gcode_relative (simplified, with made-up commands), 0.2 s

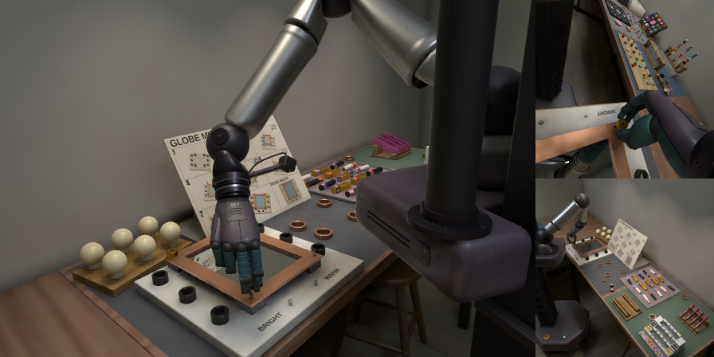R 144 357 85, 0 0 -100, -99 13 0, 15, tips 15 32 124, 24 62 125, 6 62 125, -10 43 55, -22 42 51. Base. Camera -401 446 436, 93 -22 -31, -25 -97 -6

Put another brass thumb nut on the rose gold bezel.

G91 G1 X2.0 Y-1.0 Z-3.8 A0.0 B0.0 C0.0 S0.5
